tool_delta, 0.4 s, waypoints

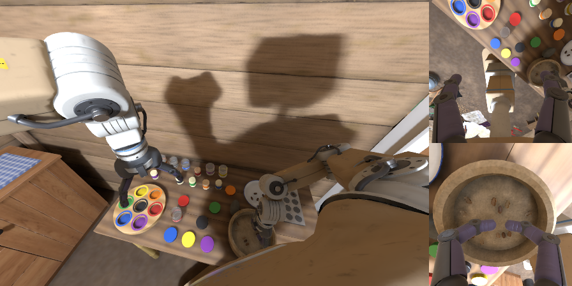R 177 687 192, 0 100 0, 26 0 -97, 13, tips 0 -15 130, 0 14 131. L -165 355 205, 0 100 0, 85 0 53, 126, tips 0 75 146, 0 -74 147. Base. Head -32 42. Camera 746, 0 67 74, 100 0 0

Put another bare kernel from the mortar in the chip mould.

R497501530500500495499t500500500i500500500 L500500500500500500500 B500500500
